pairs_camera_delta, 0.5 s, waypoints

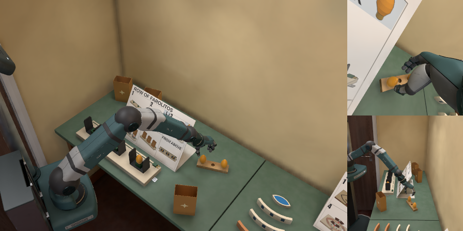R 154 181 1722, -2 71 70, 87 -34 36, 50, tips 15 14 124, 24 79 125, 6 79 125. Base. Camera 1451, 2 -71 -70

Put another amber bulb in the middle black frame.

position x=-2 y=+34 z=+36 rotation rx=+0.1 ry=-0.1 rz=+0.0 grip=-14 thumb thumb_x=+0 thumb_y=+10 thumb_z=+0 index index_x=+0 index_y=-9 index_z=+0 middle middle_x=+0 middle_y=-9 middle_z=+0 | base forward=+0 left=+0 turn_left=+0.0
